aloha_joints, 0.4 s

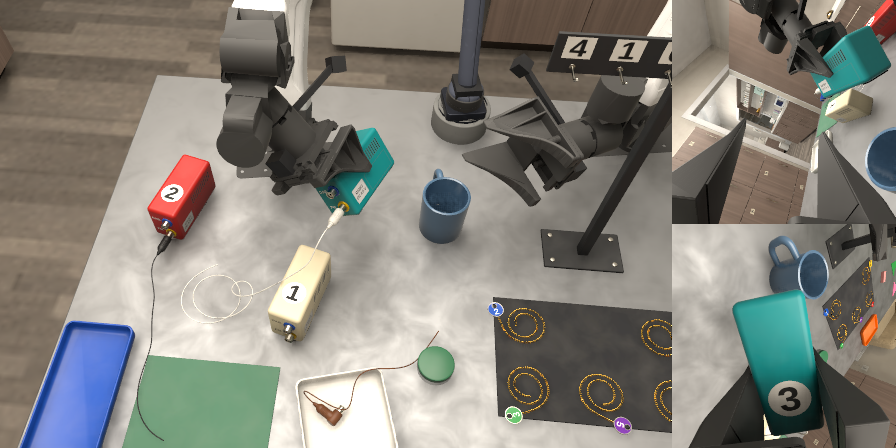R joints -12 -31 130 72 52 19, 209 -213 151, 26 57 -78, 37 68 63, 50. L joints 50 -7 162 -73 72 103, 221 -40 206, 37 -92 12, -13 -18 -97, 75. Camera 785 -270 850, -57 3 -82, 7 100 -1
[0.880, -0.114, 2.836, -1.277, 1.261, 1.801, 1.00, -0.214, -0.547, 2.263, 1.254, 0.905, 0.330, 0.67]

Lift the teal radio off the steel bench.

[0.879, -0.114, 2.836, -1.277, 1.261, 1.801, 1.00, -0.122, -0.659, 2.342, 1.070, 0.694, 0.582, 0.61]
